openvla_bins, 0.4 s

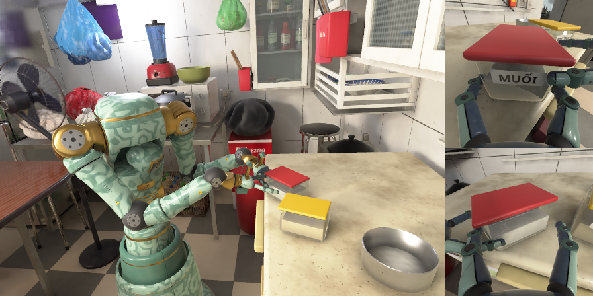R 146 109 816, 97 12 20, 15 34 -93, 83, tips 0 -50 96, 0 49 97. L 175 109 874, 57 45 -69, -82 26 -51, 74, tips 0 42 97, 0 -43 97. Camera 461, -8 -93 -36

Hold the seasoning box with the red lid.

128 114 121 128 128 128 255 128 128 128 128 128 128 128 128 128 128 128 128 180 128 128 128 128 128 128
